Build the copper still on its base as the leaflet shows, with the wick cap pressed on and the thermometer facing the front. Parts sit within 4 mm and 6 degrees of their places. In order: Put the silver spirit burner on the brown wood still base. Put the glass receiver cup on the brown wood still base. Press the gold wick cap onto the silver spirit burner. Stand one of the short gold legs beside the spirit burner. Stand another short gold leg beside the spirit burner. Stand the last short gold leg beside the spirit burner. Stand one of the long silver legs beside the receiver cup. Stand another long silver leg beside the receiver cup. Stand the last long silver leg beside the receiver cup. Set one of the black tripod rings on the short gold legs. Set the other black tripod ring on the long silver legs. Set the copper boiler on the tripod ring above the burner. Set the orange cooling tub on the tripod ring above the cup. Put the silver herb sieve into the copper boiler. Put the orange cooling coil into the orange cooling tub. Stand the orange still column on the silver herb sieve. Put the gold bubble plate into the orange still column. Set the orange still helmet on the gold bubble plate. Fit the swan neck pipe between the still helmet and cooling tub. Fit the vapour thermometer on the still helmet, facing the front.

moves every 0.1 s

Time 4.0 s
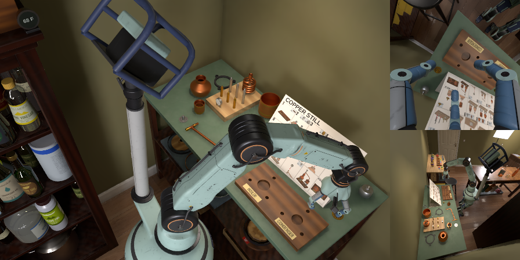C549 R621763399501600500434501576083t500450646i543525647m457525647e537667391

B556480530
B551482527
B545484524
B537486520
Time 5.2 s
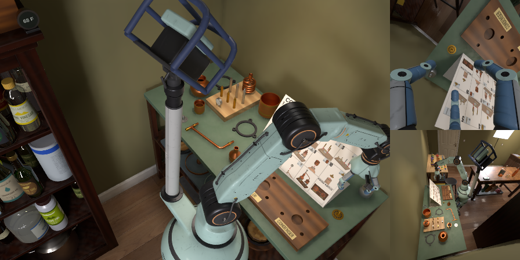C549 R649763418501600500427501568083t500450646i543525647m457525647e569667402

hold
hold
R500488502500498500500
R503476504500497500500
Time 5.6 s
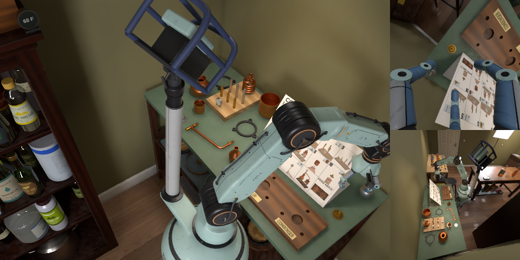C549 R649759419501600500426501567083t500450646i543525647m457525647e569666402

R511467509500496500500
R521466514500495500500
R533475521500495501500
R541487527500494501500
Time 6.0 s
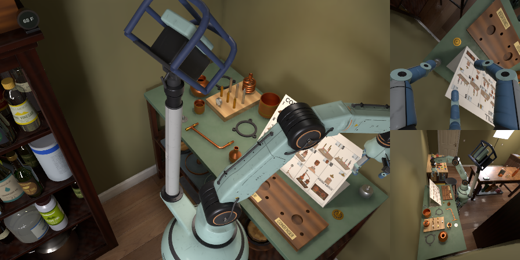C549 R657747425501600500422501562083t500450646i543525647m457525647e574670405

R545500529500494500500
R546509529500494499500
R542520527500493499500
R538530524500493499500
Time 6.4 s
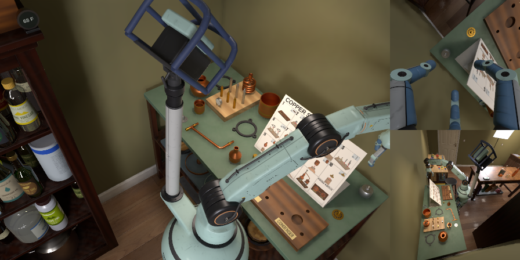C549 R678752438501600499415501553083t500450646i543525647m457525647e592688412

R531540520501493500500
R524547516501493500500
R518551511500493499500
R512553507500493499500
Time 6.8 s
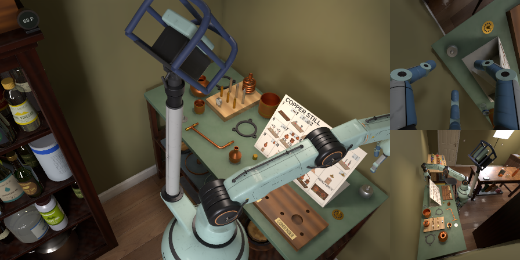C549 R687769444500600499411501545083t500450646i543525647m457525647e604709417

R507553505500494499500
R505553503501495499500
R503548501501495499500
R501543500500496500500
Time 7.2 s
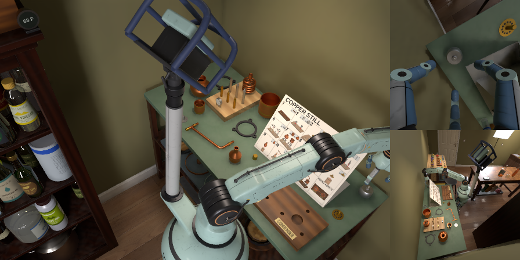C549 R689794445501600500407501537083t500450646i543525647m457525647e607717419

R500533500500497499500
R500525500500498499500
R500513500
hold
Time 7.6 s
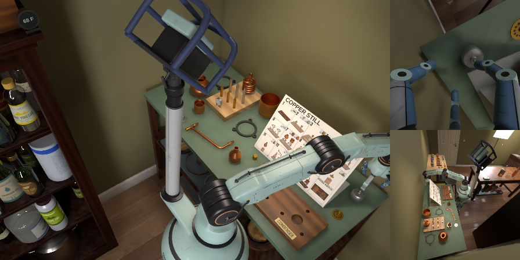C549 R689803446501600500406501535083t500450646i543525647m457525647e608721419

hold
hold
R498494491499505500500t500505500i496498500m504498500
R496488481499510500500
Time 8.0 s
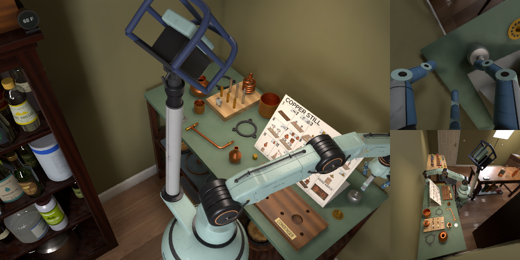C549 R689801443501600499408502539079t500453646i541524647m459524647e608719419

R491488477499515500500t500505500i496498500m504498500
R486492478499517500500t500505500i496497500m504497500
R480499486500518500500t500501500i499499500m501499500
R476505494500518500500t500508499i490494498m510494498
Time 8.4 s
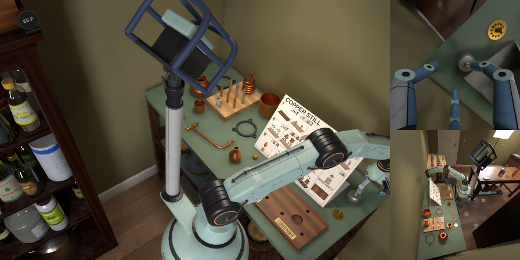C549 R683799436501600499419502559071t500457646i538522647m462522647e604706414

R478508501501514500500t500502500i497499500m503499500
R483509506501509500500t500507499i491495498m509495498
R490507505500505501500t500498501i502501501m498502501
hold
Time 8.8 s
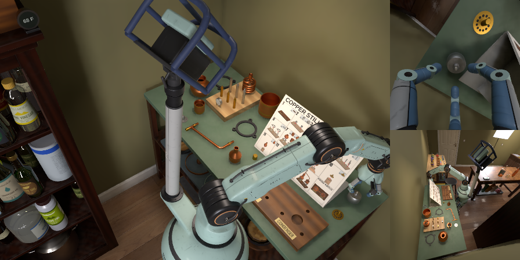C549 R676803437501600499429501571059t500461646i532519646m468519646e600701415

R500500500500500500500
Rm498501500
Ri501501500
R500502500
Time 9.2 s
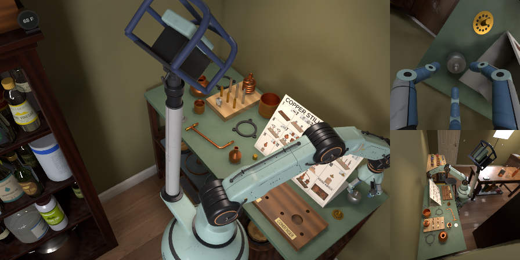C549 R676803437501600499429501571065t500459647i535520647m465521647e600701415

R499514500
R498527499
R498530499
R499524499
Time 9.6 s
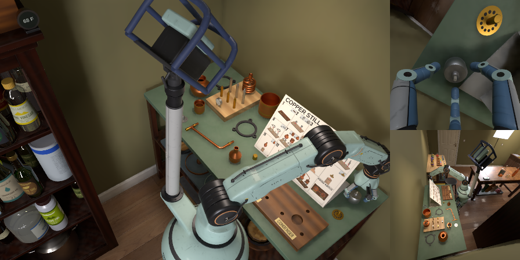C549 R675813437501600499429501571065t500459647i535521647m465521647e602705416

R499514500
hold
R500500500
hold
Rt500506500i495497500m504497500
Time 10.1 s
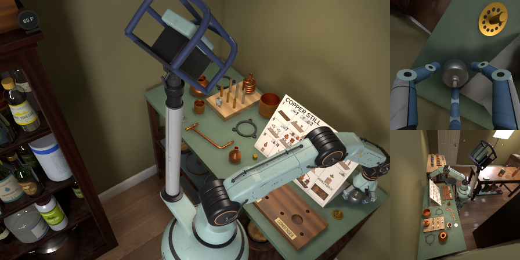C549 R675815437501600499429501571065t500460647i535520647m465521647e603707416

hold
Rt500506500m504497500
Rt500506500i495497500m504498500
Rt500506500i495497500m504498500
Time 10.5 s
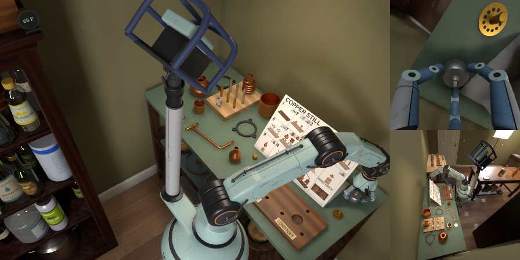C549 R675815436501600499429501571051t500467647i529517647m470517647e603707416

Rt500501500i495497500m504498500
Rt500504499i496498499m503498499
Rt500510497i489494496m510494497
Rt500516494i482490492m517490493
Rt500517494i480488491m520489492
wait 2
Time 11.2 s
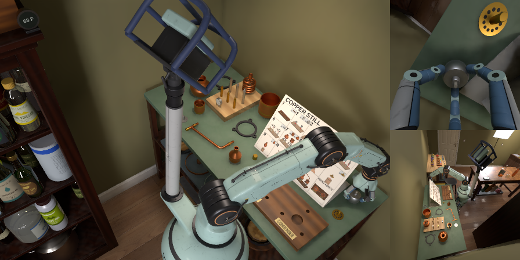C549 R675815437501600499429501571047t500470646i527516646m471517646e603707416

R500492499
R498484497
R491481489501500501500
R483481479
